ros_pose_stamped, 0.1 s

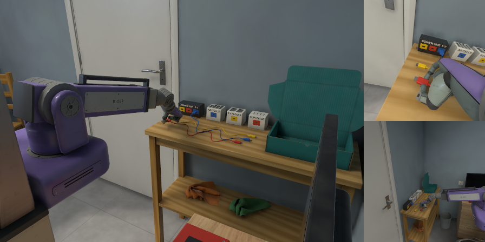R 679 57 23, 7 41 -91, 98 -20 -1, 0, tips 18 33 103, 18 62 104, 7 32 71, -8 29 64, -17 31 57. Base. Camera -327 -650 531, 79 49 -38, 52 -85 -1
pose: {position: {x: 0.6792, y: 0.0572, z: 0.0229}, orientation: {x: -0.757, y: -0.619, z: -0.159, w: 0.139}}
gripper: {position: 0.0000}
thumb: {thumb_x: 0.0177, thumb_y: 0.0328, thumb_z: 0.1034}
index: {index_x: 0.0183, index_y: 0.0619, index_z: 0.1045}
middle: {middle_x: 0.0066, middle_y: 0.0321, middle_z: 0.0711}
ring: {ring_x: -0.0079, ring_y: 0.0290, ring_z: 0.0641}
little: {little_x: -0.0170, little_y: 0.0308, little_z: 0.0567}
base: {forward: 0.0000, left: 0.0000, turn_left: 0.000}

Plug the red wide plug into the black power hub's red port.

pose: {position: {x: 0.6925, y: 0.0558, z: 0.0251}, orientation: {x: -0.804, y: -0.556, z: -0.166, w: 0.129}}
thumb: {thumb_x: 0.0174, thumb_y: 0.0343, thumb_z: 0.1027}
index: {index_x: 0.0194, index_y: 0.0586, index_z: 0.1031}
middle: {middle_x: 0.0066, middle_y: 0.0322, middle_z: 0.0713}
ring: {ring_x: -0.0077, ring_y: 0.0293, ring_z: 0.0627}
little: {little_x: -0.0159, little_y: 0.0308, little_z: 0.0576}
base: {forward: 0.0002, left: 0.0000, turn_left: 0.000}
